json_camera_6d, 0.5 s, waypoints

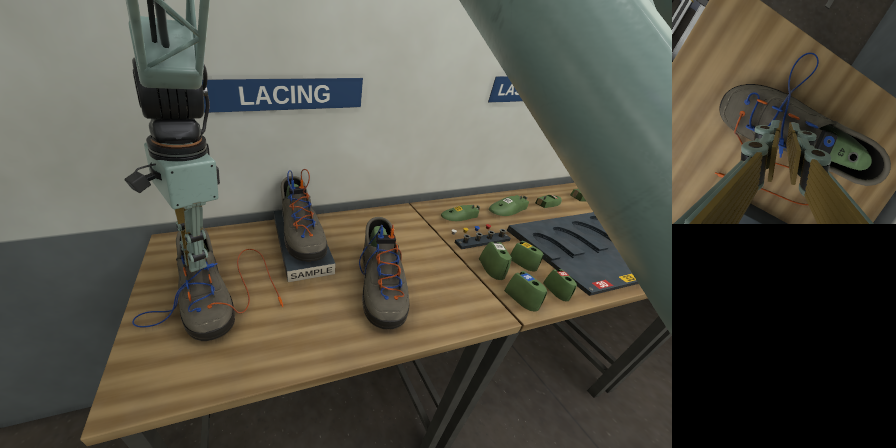R -302 73 654, -14 82 55, -65 -49 58, 11. Camera 585, 3 -82 -56
{"arm": {"position": [-0.302, 0.073, 0.654], "rotation": [-0.745, 0.277, -0.606, -0.652, -0.494, 0.576], "gripper": 0.011}}

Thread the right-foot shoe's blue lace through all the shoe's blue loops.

{"arm": {"position": [-0.271, 0.052, 0.665], "rotation": [-0.886, 0.231, -0.402, -0.456, -0.595, 0.662], "gripper": 0.024}}
